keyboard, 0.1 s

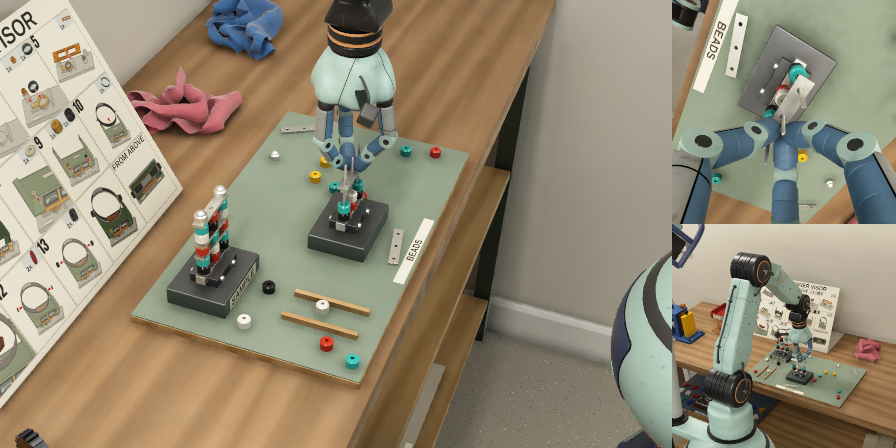R 43 699 1009, 1 100 0, -93 1 36, 0, tips 0 -12 146, 6 4 144, -4 4 145. Base. Camera 815, 2 62 78, 100 -4 0

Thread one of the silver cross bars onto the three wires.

> f7 z26
